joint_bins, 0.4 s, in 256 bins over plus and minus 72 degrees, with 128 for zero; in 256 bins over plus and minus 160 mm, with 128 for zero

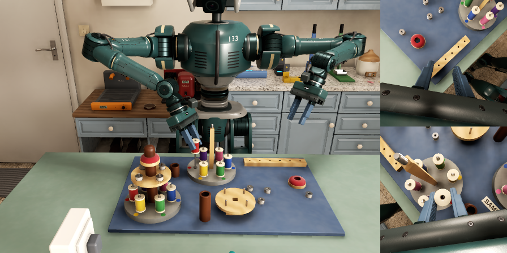R joints 104 43 -120 117 -99 38 17, 445 -82 121, 26 44 -86, 86 -50 0, 27. L joints 122 84 -122 129 -81 61 -13, 384 264 189, 27 -38 -88, -82 -57 0, 38. Torso joints 471. Base. Camera 1435 -66 643, -91 -3 -42, -3 100 -1

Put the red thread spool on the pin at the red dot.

125 127 127 126 126 127 129 0 128 128 128 128 128 128 128 89 128 128 128 128
